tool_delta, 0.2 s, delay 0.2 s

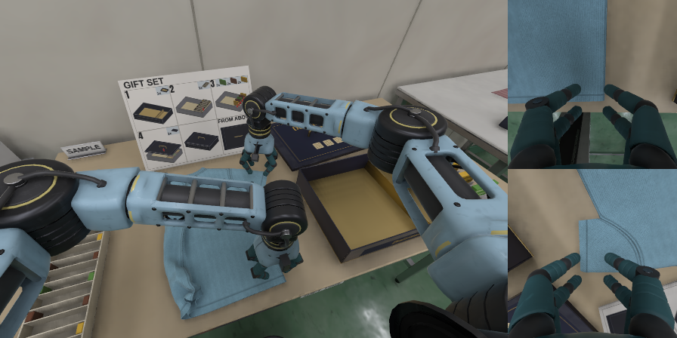R 16 486 472, 0 100 -1, -99 0 15, 32, tips 19 -24 131, 19 25 131, -19 24 131, -19 -24 131. L 43 495 178, 0 100 0, 96 0 29, 31, tips 18 23 131, 19 -23 131, -19 -23 131, -19 24 131. Base. Head -17 46. Camera 553, 0 72 69, 100 0 0

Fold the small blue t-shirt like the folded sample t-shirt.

R500501534500499501499t500500500i500500500m500500500r500500500 L498499527500500500499t500500500i500500500m500500500r500500500 B500500500
